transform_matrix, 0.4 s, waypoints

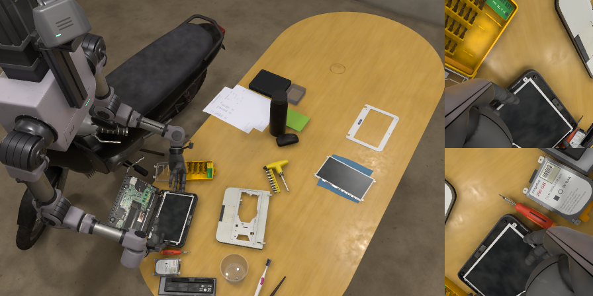R 293 -101 107, -2 99 -14, 16 -14 -98, 96, tips 15 -12 123, 28 128 112, 5 100 125, -18 125 113, -40 102 103. L 289 117 104, 0 -100 -9, -19 -9 98, 96, tips 15 12 123, 27 -111 122, 5 -128 120, -17 -112 120, -40 -101 104. Base. Camera 811 -773 1695, -18 57 -80, 97 23 -6
right matrix: 0.987 0.157 -0.021 0.293 0.043 -0.136 0.990 -0.101 0.153 -0.978 -0.142 0.107; gripper: 0.096; thumb: 0.015 -0.012 0.123; index: 0.028 0.128 0.112; middle: 0.005 0.100 0.125; ring: -0.018 0.125 0.113; little: -0.040 0.102 0.103
left matrix: 0.981 -0.193 -0.003 0.289 -0.019 -0.085 -0.996 0.117 0.192 0.978 -0.088 0.104; gripper: 0.096; thumb: 0.015 0.012 0.123; index: 0.027 -0.111 0.122; middle: 0.005 -0.128 0.120; ring: -0.017 -0.112 0.120; little: -0.040 -0.101 0.104
base: 0.000 0.000 0.000

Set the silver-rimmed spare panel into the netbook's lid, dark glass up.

right matrix: 0.991 0.131 -0.014 0.298 0.044 -0.230 0.972 -0.086 0.124 -0.964 -0.234 0.101; index: 0.028 0.130 0.111; ring: -0.017 0.116 0.118; little: -0.039 0.102 0.103
left matrix: 0.987 -0.160 -0.005 0.293 -0.034 -0.180 -0.983 0.102 0.156 0.971 -0.183 0.099; index: 0.026 -0.111 0.122; middle: 0.005 -0.121 0.123; ring: -0.016 -0.111 0.120; little: -0.040 -0.102 0.103
